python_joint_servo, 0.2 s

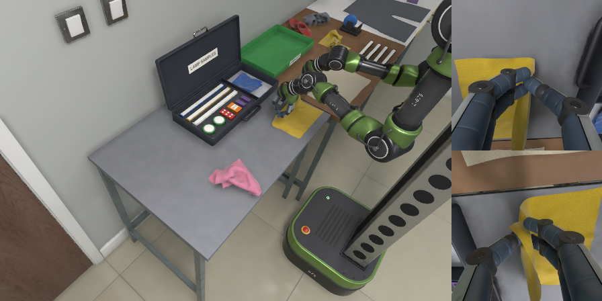R joints -18 -7 100 -17 -50 -156, 494 -114 887, 11 0 -99, -99 0 -11, 0, tips 0 -6 147, 12 5 148, -12 5 147. L joints -22 -6 99 -21 -51 -149, 492 92 888, 11 0 -99, 99 2 11, 0, tips 0 5 145, 12 -4 147, -12 -5 148. Torso joints 757. Base. Camera 115 1000 1761, 37 -52 -77, -77 -63 5
right.servo_j([-0.322, -0.122, 1.744, -0.301, -0.865, -2.716])
right.gripper.move(0.000)
right.move_thumb(0.000, -0.006, 0.147)
right.move_index(0.012, 0.005, 0.148)
right.move_middle(-0.012, 0.005, 0.147)
left.servo_j([-0.387, -0.107, 1.730, -0.372, -0.888, -2.608])
left.gripper.move(0.000)
left.move_thumb(0.000, 0.005, 0.145)
left.move_index(0.012, -0.004, 0.147)
left.move_middle(-0.012, -0.005, 0.148)
torso.move(0.757)
base.move(0.000, 0.000, 0.000)

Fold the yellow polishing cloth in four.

right.servo_j([-0.359, -0.243, 1.801, -0.416, -0.735, -2.594])
right.move_thumb(0.000, 0.007, 0.140)
right.move_index(0.012, -0.008, 0.143)
right.move_middle(-0.012, -0.005, 0.143)
left.servo_j([-0.461, -0.217, 1.776, -0.531, -0.787, -2.433])
left.move_thumb(0.000, -0.006, 0.140)
left.move_index(0.012, 0.006, 0.143)
left.move_middle(-0.012, 0.006, 0.143)
